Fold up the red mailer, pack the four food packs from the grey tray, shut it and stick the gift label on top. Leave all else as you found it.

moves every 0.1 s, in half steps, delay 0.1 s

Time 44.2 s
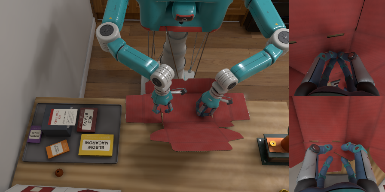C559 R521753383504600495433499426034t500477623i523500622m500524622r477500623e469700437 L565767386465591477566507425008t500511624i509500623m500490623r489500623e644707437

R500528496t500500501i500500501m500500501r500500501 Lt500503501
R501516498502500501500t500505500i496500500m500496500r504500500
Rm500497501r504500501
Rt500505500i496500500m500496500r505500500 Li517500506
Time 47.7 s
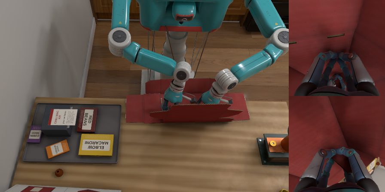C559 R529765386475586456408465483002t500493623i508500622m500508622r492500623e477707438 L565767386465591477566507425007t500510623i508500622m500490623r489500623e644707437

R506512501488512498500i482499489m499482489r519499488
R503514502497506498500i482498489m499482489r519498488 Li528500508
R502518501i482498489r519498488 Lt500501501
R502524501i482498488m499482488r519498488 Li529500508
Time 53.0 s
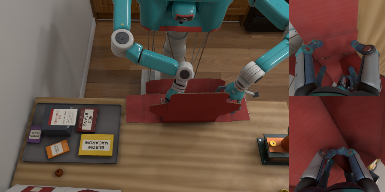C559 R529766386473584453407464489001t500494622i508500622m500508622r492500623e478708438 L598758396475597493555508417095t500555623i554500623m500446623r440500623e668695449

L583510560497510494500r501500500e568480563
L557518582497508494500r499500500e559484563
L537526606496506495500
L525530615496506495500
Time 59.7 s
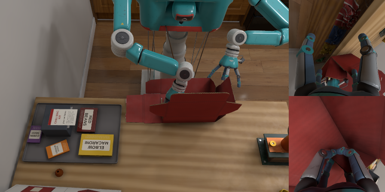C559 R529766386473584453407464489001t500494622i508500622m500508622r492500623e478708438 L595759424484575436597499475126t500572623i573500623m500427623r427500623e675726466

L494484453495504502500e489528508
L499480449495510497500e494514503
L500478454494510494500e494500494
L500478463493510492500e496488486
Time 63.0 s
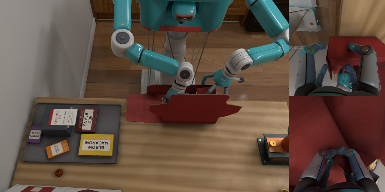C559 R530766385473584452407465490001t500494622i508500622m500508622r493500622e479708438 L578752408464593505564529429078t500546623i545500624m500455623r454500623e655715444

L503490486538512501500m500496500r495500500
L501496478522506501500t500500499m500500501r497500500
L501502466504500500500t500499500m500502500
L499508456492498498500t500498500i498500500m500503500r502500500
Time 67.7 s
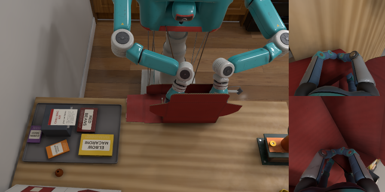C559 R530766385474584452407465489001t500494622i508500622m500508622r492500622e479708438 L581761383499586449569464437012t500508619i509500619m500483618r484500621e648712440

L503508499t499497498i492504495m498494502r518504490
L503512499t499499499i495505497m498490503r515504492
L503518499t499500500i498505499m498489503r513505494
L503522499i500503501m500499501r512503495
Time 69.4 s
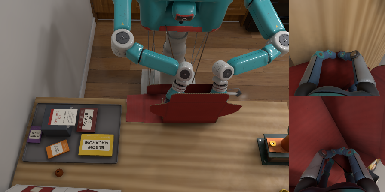C559 R530766385474584452407465489001t500494622i508500622m500508622r492500622e479708438 L581765384498587450569465437025t500512621i511500619m500473621r484500621e648714440

L503524499
hold
hold
hold
L503524499t500497498i496500498m500505499r510500496
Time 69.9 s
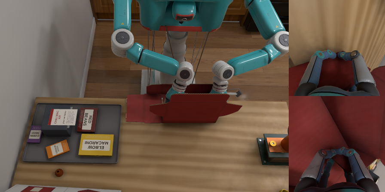C559 R530766385474584452407465489001t500494622i508500622m500508622r492500622e479708438 L581765384497587451569466437026t500512621i511500619m500473621r484500621e648714440

L504528497t500496497i494500497m500507498r512500494
L503530499t500494497i492500497m500509498r515500494
L503532499
Lm500503499
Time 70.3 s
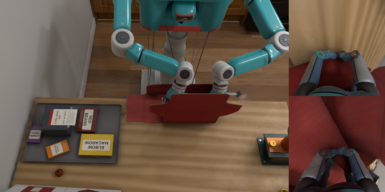C559 R530766385474584452407465489001t500494622i508500622m500508622r492500622e479708438 L581766383497587451569466436017t500510619i510500619m500479619r484500621e648714440

L503534499
hold
L503536499
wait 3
R496520503 L503528499
R496516503 L503522499
R496514503 L503518499
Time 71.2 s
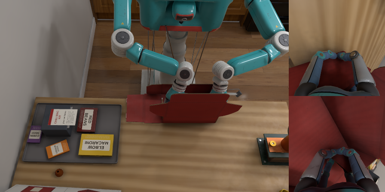C559 R530766385474584453407465489001t500494622i508500622m500508622r492500623e478708438 L581766384497587451569466436016t500510620i509500619m500481619r484500621e648714440

R496512503 L503516499
R496510507 L503516502
R496510511504500500500 L503516504497498496500
R497512517504502500500 L502516508499500497500
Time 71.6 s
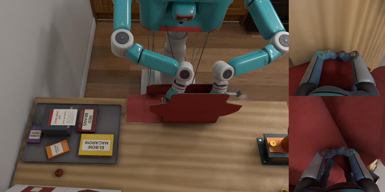C559 R530766386474584453407465489001t500493623i508500622m500508622r492500623e478708438 L581766384497587450569466436016t500510620i509500619m500481619r484500621e648714441

R497512521 L502516513
R497512521504502500500 L502516513497498498500
R497512517 L503516511
L504516509499498497500
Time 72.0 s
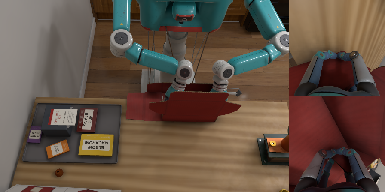C559 R529766388473584453407465490001t500493623i508500622m500508622r492500623e477708438 L581765385496587450568466435016t500510620i509500619m500481619r484500622e649715441

hold
hold
R498498508t500510494i487500492m500486492r515500491 L503518506t500494496i490500494m500504498r519500490
R499484511t500503498i495500497m500495497r506500497 Lt500487491i481500486m500515492r528500481
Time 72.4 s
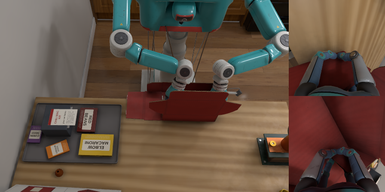C559 R529766389473584454407465490002t500493623i508500622m500508622r492500623e477708438 L581766385496587451568466435015t500510620i509500619m500481619r484500622e649714441

R503468515506490501500t500499500i501500500m500501500r499500500 L504520505t500484490i477500483m500519490r532500478
R506458522511478501500 Lt500485490i477500482m500517491r532500477
R508450527516466500500t500499499i500500499m500502500r499500499 Lr532500478
R501450528519458499500t500501499i499500499m500499499r502500499 Lm500517490
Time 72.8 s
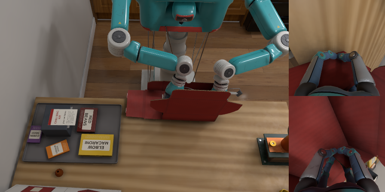C559 R530760393477587456409465478006t500491623i510500623m500510623r489500624e473703437 L581766385495587451567467434012t500508619i509500619m500482618r484500621e650715441

R485446523517452498500t500495499i504500499m500504499r496500499
R469444519516448495500t500495500i505500500m500504499r496500500
R452462517518452492500t500487500i513500500m500513500r487500500
R438484513518456487500t500495501i506500501m500506501r495500501
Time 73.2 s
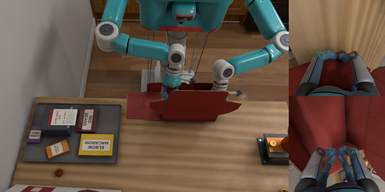C559 R526749398495592462423472442013t500487622i513500622m500513622r487500623e457696440 L581766385496587451567466435012t500508619i509500619m500483618r484500621e649715441

R412502510521462482500t500489501i512500501m500511501r489500501
R391512510525468480500t500496501i505500501m500505501r495500501e386518560
R393518516520472484500t500488500i513500500m500512500r487500500
R407522526515478490500t500497500i503500500m500504500r496500500
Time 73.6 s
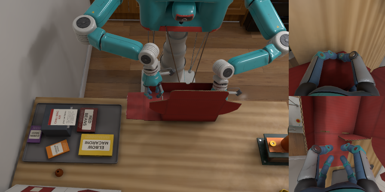C559 R506750401516596479440493421033t500477624i524500623m500523623r478500624e433698452 L581766385497587451568466435012t500508619i509500619m500483618r484500621e649715441

R426526555510484499500t500491500i510500500m500510500r490500500
R439532585507486504500t500497500i504500500m500504500r496500500
R452532602505488503500t500489500i511500500m500511500r489500500
R467530601503492502500t500484500i517500500m500517500r483500500
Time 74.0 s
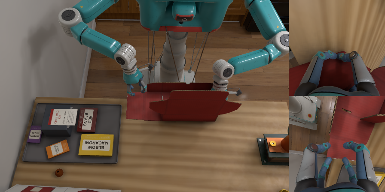C559 R490756416520597487450499413050t500469624i532500623m500532623r469500624e419699466 L581766385497587451568466435012t500508619i509500619m500483618r484500621e649715441

R488524578t500477500i524500500m500524500r476500500
R510518547t500479500i521500500m500522500r478500500
R532510520502500501500t500486499r485500499
R546502500
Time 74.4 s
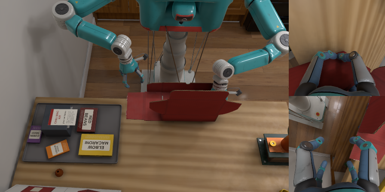C559 R491761431519597489453499412101t500443624i556500624m500557624r444500624e416701469 L581766385497587451568466435012t500508619i509500619m500483618r484500621e649715441

R545498486
R538498473
R524498449i501500500
R515498428
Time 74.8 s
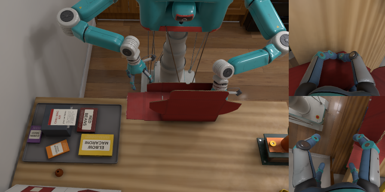C559 R498761427519598489453500412105t500441623i558500623m500559623r441500623e423703461 L581766385497587451568466435012t500508619i509500619m500483618r484500621e649715441

R519498428
R530498441 L500520504
R542500457i502500499
R551500471i503500499
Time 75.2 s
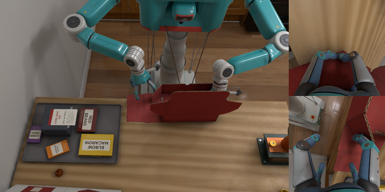C559 R503761413519598489453500412105t500441623i557500624m500559623r441500623e432705454 L581766385498587450568465436012t500508619i509500619m500483618r485500621e649715441

R553502486
R555504496i504500499
R551506508
R546504516
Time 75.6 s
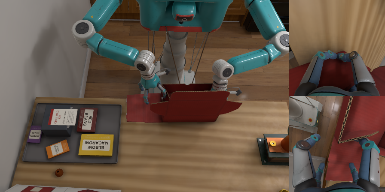C559 R515762410519598489452500412105t500441623i559500623m500559623r441500623e441707448 L581766385498587450568465436012t500508619i509500619m500483618r485500621e649715441

R538502521
R530502524
R521502521
R510500515i501500500
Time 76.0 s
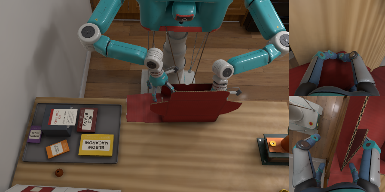C559 R523763415519598489452500412105t500441623i561500623m500559623r441500623e445708446 L581766385498587450568465436012t500508619i509500619m500483618r485500621e649715441

R504500509
hold
Ri499500501
hold
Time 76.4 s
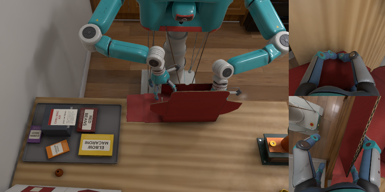C559 R523763416519598489452500412105t500441623i561500623m500559623r441500623e445709446 L581766385498587450568465436012t500508619i509500619m500483618r485500621e649715441

R490498497t500497500i502500501m500504500r496500500
R440492485499496502500i503500500 L500522504
R391488474500494500500t500496500i504500500m500504500r496500500 L500524504
R393488479t500495500i505500500m500504500r496500500
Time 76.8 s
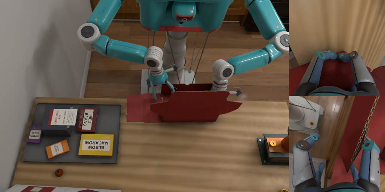C559 R511762414519598489454499411112t500438623i564500623m500563624r437500623e436706451 L581766385498587450568465436012t500508619i509500619m500483618r485500621e649715441

R423492494500502500500i503500500 L500526504
R457496528500516500500t500494500i504500500m500506500r494500500 L500528504
R479502566499536497500t500498500i501500500m500503500r497500500
R491504594497556494500t500495500i505500500m500506500r494500500
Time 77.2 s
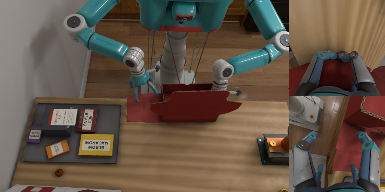C559 R500761418519597488447500415123t500432623i568500623m500568623r432500623e425704460 L581766385498587450568465436012t500508619i509500619m500483618r485500621e649715441

R495510603496568491500t500496500
R492526576494566490500
R487544541494560490500
R484570521494554490500
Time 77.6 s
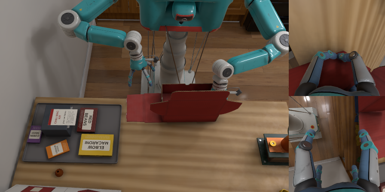C559 R497768436516595474411502454126t500427623i573500623m500573623r427500623e419711469 L581766385498587450568465436012t500508619i509500619m500483618r485500621e649715441

R484586512492548489500
R487570499495532493500e499544527
R493540484497514496500e504520509
R499518461498504499500
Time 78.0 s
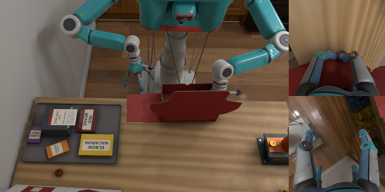C559 R494782436514593466403506477126t500427623i573500623m500573623r427500623e419721475 L581766385498587450568465436012t500508619i509500619m500483618r485500621e649715441

R501504445
R494484458500494500500
R488466480499484497500
R487444490495474497500
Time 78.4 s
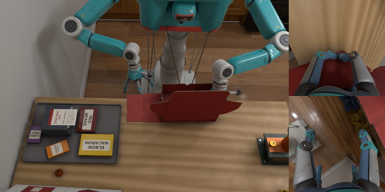C559 R494781428516593466404507474126t500427623i573500623m500573623r427500623e418718473 L581766385498587450568465436012t500508619i509500619m500483618r485500621e649715441

R489430491490468497500
R499430486489466499500
R510438478488466498500
R518446476492466493500i505500498
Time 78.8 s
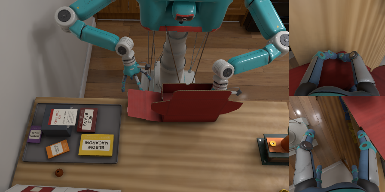C559 R492767426526590465413506451126t500427623i569500625m500573623r427500623e414706475 L581766385497587450568466436012t500508619i509500619m500482618r485500621e649715441

R523454476500464488500
R526462473506462481500i507500497
R528470470512462475500t500503501i503500498m500497500r503500500
R531478460512462470500t500506502i495500501m500492502r508500502
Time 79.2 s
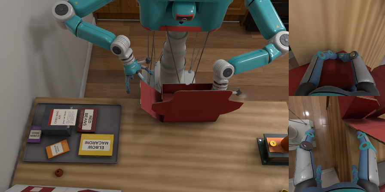C559 R498757421547585477433518428126t500428623i570500624m500572624r428500623e414701473 L581766385497587450569466436012t500508619i509500619m500482618r485500621e649715441

R533484450507462467500t500513504i484500504m500481505r518500505
R531488440503470470500t500522503i470500503m500468504r531500504
R530492434500478475500t500522502i470500501m500467502r533500502
R527492435499486481500t500521499i471500497m500468497r532500497
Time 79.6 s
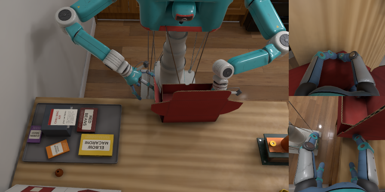C559 R505754410566574492455531416091t500445627i547500628m500549628r450500628e421709465 L581766385497587450569465436012t500508619i509500619m500482618r485500621e649715441

R525492438502492485500t500515497i481500494m500478494r522500494
R528488449504498489500t500485497i532500495m500525496r475500496
R532486463505506491500t500495497i521500498m500517498r483500498
R534486476507514495500t500493496i524500498m500524498r477500498
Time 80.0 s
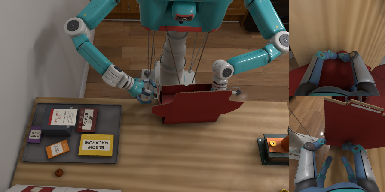C559 R511752399575567497463537415077t500448625i539500625m500538626r462500625e430713458 L581766385498587450569465437013t500509619i509500619m500482618r486500621e649715441

R536488485510516499500t500505498i504500498m500504498r496500498
R547490490512520500500t500499500i511500499m500509499r491500499
R559494492512524502500t500501501i507500499m500504500r496500500
R561498493510524508500i503500500
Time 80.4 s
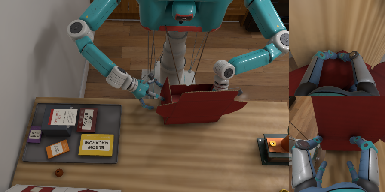C559 R516749396575566495456544422091t500447621i553500623m500551624r449500623e432712456 L584766384497586450570466437014t500510620i509500619m500482618r487500621e651715442

R561502493506522510500t500503502i499500500r501500500e525472472
R558508491499518518500t500505503i492500501m500494500r507500500e528466470
R500502496500500500500i492500501m500493500e499504502 L502502497500500500500
Rt500494504i495500500m500496500r504500500
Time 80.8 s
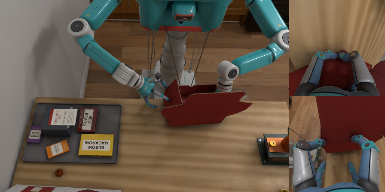C559 R520747397572569493451544425077t500460620i552500623m500551624r450500623e433710455 L586766383497586450571466438015t500510620i509500619m500482618r487500621e653714443

Rt500493502i501500500m500501500r498500500
Rt500493501m500504500r496500500
Ri503500500r496500500
Rt500497500i499500500m500500499r501500500 L493502505
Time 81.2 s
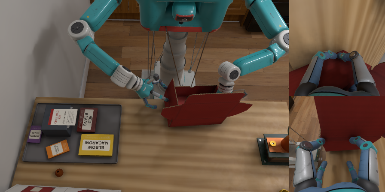C559 R518748396574567494453546425084t500453623i550500623m500550624r450500623e433710455 L587766382496586450571467438014t500510620i509500619m500482618r487500621e653714443

R499500502t500502500i496500500m500496500r505500500
R490500501t500510499i485500499m500486499r515500499
R481500501t500517497i476500496m500476496r524500496
R475500500t500497500i502500500m500501500r498500500
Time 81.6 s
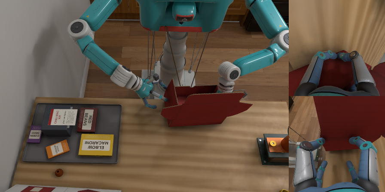C559 R517748396574567494452546425073t500457623i542500623m500543623r458500623e432710455 L587766382496586450571467438014t500510620i509500619m500482619r487500621e653714442

R477498496 L495504504
R486494492502500501500t500489501 L495508504498504499500
R492492489t500493500r493500500 L497510505
R497488485502498501500t500495500 L497516505499502497500
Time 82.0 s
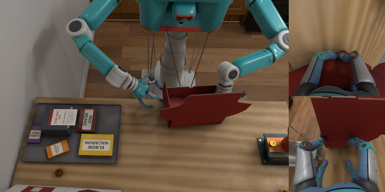C559 R513747395574567494452546425081t500452623i546500623m500546623r454500623e431709456 L586766382497586450571466438014t500510620i509500619m500482619r487500621e652714442

R499484477503498502500 L497518505
R499480469505498503500t500501500 L497522505500502496500
R501480469503498502500t500503500
R501484473503500502500t500505500
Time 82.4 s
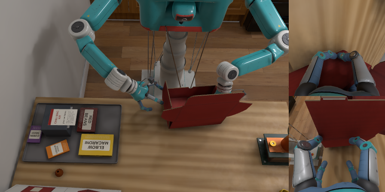C559 R513745390573569498453547425088t500446623i548500623m500547623r452500623e436708451 L586766382499586450572466440015t500510620i509500619m500482619r487500621e651715442

R502488480t500507500
Rt500509500
Rt500510500
Rt500511500
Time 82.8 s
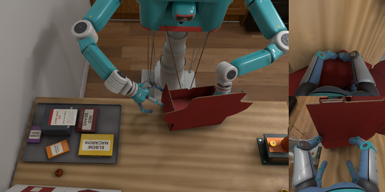C559 R513743388572569499454547425086t500447623i548500623m500547623r452500623e438707450 L586766382500586449574466442015t500510620i509500619m500481619r488500621e651715442

Rt500511500
R498496495501498498500t500511500 L503524506
R497496498500490500500t500511500
R497496498502484501500 L503526506
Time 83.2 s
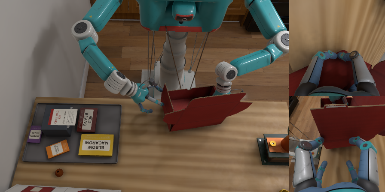C559 R512743388572569504459547422080t500454623i548500623m500547623r452500623e439707450 L586766382500586450574466442015t500510620i509500619m500481619r487500621e651715442

R497496498502480501500
R497498494500478500500 L503528506
R496500491500476500500
R499500490502478501500t500497500 L502530505
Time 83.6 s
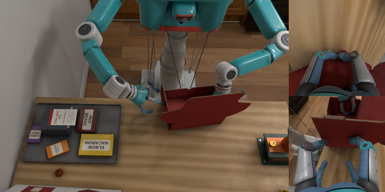C559 R511743388571569515471547417074t500459623i547500623m500547623r452500623e445706446 L586766382500586450572466440015t500510620i509500619m500482618r487500621e651715442

R500500491502486501500t500494500
R502500488t500494500
R503502486
R503500486500500500500t500498500
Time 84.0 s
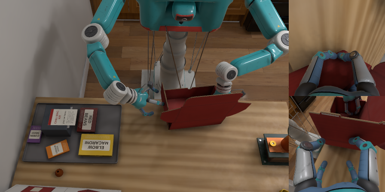C559 R512743385570569519476548415080t500453623i547500623m500547623r452500623e451706443 L586766382500586450572465440015t500510620i509500619m500482618r487500621e651714442

R505500487i502500500
R503500490
hold
R501500498
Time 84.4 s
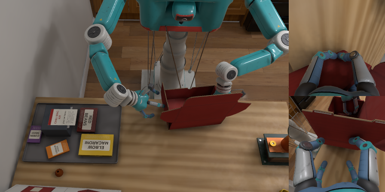C559 R512743384570569519477548415081t500452623i547500623m500547623r452500623e454705442 L586766382500586450571465439015t500510620i509500619m500482618r487500621e651714442

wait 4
R502498497
hold
Ri502500500
R501500498
hold
hold
L502530505500504496500
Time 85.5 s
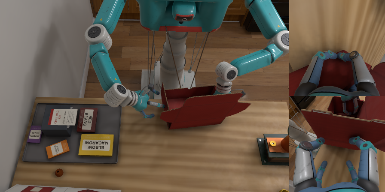C559 R512743384570569519477547415081t500452623i547500623m500547623r452500623e454705442 L586766382500586450571465439015t500510620i509500619m500482618r487500621e651714442

L502530505499504493500
L502530505500504491500
L502530505502504492500
R506498497500502500500 L502530505502504492500
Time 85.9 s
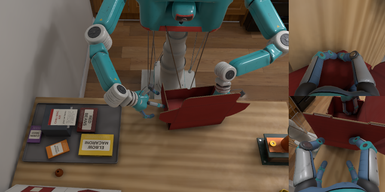C559 R512743383570569519477548415081t500452623i547500623m500547623r452500623e454705442 L586766382503587450570463439015t500510620i509500619m500482618r487500621e649714441

R512498495500506500500t500499500i503500500m500502500r499500500 L502530505499504493500
R522500494498510499500
R527502492496512500500t500498500i505500499m500502500r498500500
R530500496496514500500
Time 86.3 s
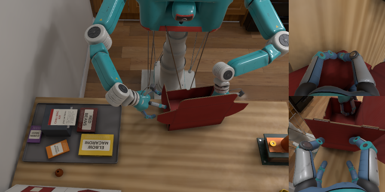C559 R515743383571569515472547416083t500452623i548500623m500548623r452500623e453706442 L585766382505587450569461439015t500510620i509500619m500482618r487500621e648714440

R528502499497514501500t500498500i505500500m500502500r497500500
R527504501498512499500i505500500r498500500
R526506503498510499500t500498500i506500500m500503500r498500500
R525510505500510500500
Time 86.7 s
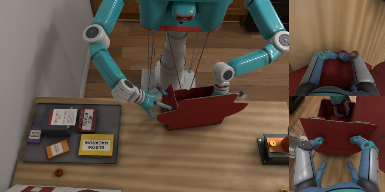C559 R522744383572569505464545418087t500450623i553500623m500550623r449500623e451707444 L585766382505587450569461439015t500510620i509500619m500482618r487500621e648714440

R524512502500510500500t500497500i501500500m500502500r498500500
R523512504500512500500i498500500
R520514505502512501500t500496500m500501500
R519516504501510503500r499500500
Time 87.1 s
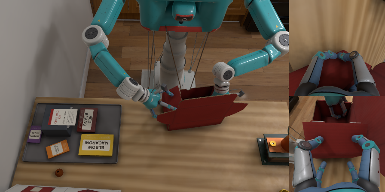C559 R526746383573569500458545421090t500448623i554500623m500552623r448500623e449709445 L585766382505587450569461439015t500510620i509500619m500482618r487500621e648714440

R517514503499508506500t500499501i498500501m500499500r501500500 L503530506501504498500
R512512500496506511500m500499500
R510508499492504518500t500506500i496500500m500496500r505500500
R511506497489502528500t500514499i483500499m500484499r517500499
